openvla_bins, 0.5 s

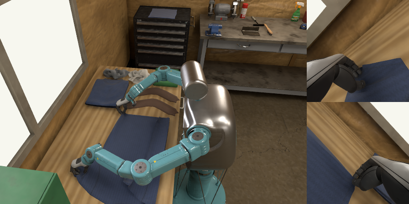R -220 75 1668, -1 77 64, -99 -9 10, 0, tips 16 42 123, 21 56 125, 4 54 124. L -404 392 1313, -1 76 64, 100 1 1, 20, tips 15 -30 124, 21 -65 125, 4 -65 125. Base. Camera 1979, 1 -77 -64

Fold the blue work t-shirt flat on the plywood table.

128 128 128 128 128 128 0 128 128 128 128 128 128 128 128 128 127 129 128 128 128 128 0 128 127 129 128 131 128 128 133 128 128 128 128
